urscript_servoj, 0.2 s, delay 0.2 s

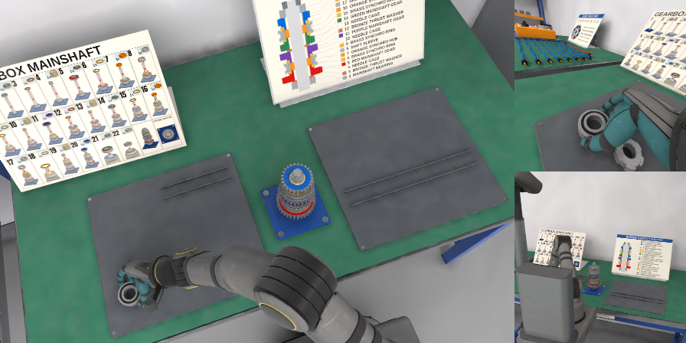R joints -30 47 12 100 121 19 -100, 408 423 12, -29 50 -81, 86 50 0, 31, tips 13 8 104, 12 67 105, 5 37 53. Torso joints 507. Base. Camera 151 165 983, 41 -9 -91, -31 -95 -5
servoj([-0.5235, 0.8265, 0.2072, 1.7425, 2.1179, 0.3301, -1.7392])
rq_move(157)
set_thumb([0.013, 0.008, 0.104])
set_index([0.012, 0.067, 0.105])
set_middle([0.005, 0.037, 0.053])
set_torso([0.507])
set_base([0.000, 0.000, 0.0000])

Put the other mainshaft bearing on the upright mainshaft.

servoj([-0.4679, 0.7565, 0.2512, 1.7823, 2.0112, 0.3047, -1.6493])
rq_move(204)
set_thumb([0.013, 0.026, 0.102])
set_index([0.014, 0.051, 0.103])
set_middle([0.005, 0.038, 0.052])
